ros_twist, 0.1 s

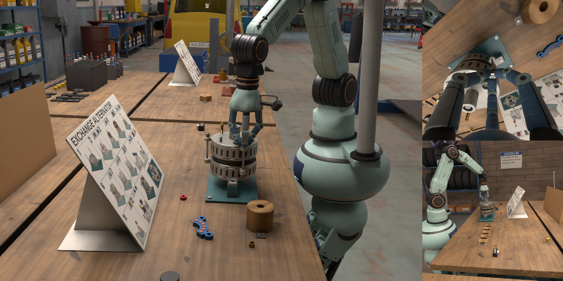R 307 349 172, 0 1 -100, 88 48 0, 8, tips 0 -12 146, 11 6 146, -10 5 147. Base. Camera 358 1418 536, 4 -95 -32, -100 -5 3

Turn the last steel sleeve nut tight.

twist: {linear: {x: 0.000, y: 0.000, z: 0.000}, angular: {x: 0.02, y: 0.01, z: -2.16}}
gripper: {position: 0.000}
thumb: {thumb_x: 0.000, thumb_y: 0.000, thumb_z: 0.000}
index: {index_x: 0.000, index_y: 0.000, index_z: 0.000}
middle: {middle_x: 0.000, middle_y: 0.000, middle_z: 0.000}
cmd_vel: {linear: {x: 0.000, y: 0.000}, angular: {z: 0.00}}
